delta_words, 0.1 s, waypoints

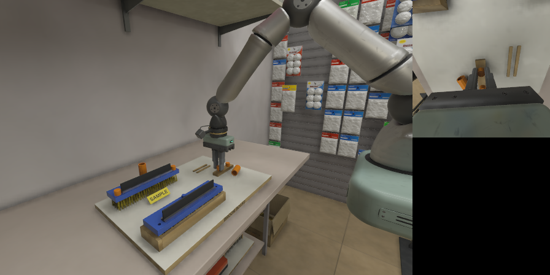R 36 312 685, 0 100 0, -76 0 65, 16. Camera 358, -1 28 96, 100 4 0

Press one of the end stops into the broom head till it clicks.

R left 2 up 46 near 23 tipaway 0 close 16
